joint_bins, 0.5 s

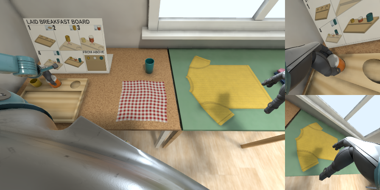R joints 55 45 -36 120 43 -98 46, 502 -239 241, 0 0 -100, 100 0 0, 96, tips 15 -12 123, 21 106 124, 4 106 125. L joints 43 106 -88 103 31 -38 117, 258 673 64, 2 1 -100, -36 -93 -2, 40, tips 15 -19 124, 21 -74 125, 4 -73 125. Torso joints 329. Base. Head 28 57. Camera 122 33 571, 48 25 -84, 47 -88 0

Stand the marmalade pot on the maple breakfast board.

128 128 128 128 128 128 128 255 128 128 128 128 128 128 128 128 128 128 122 123 123 121 131 136 66 128 128 128 128 128 128 128 128 128 128 128 128 128 128 128
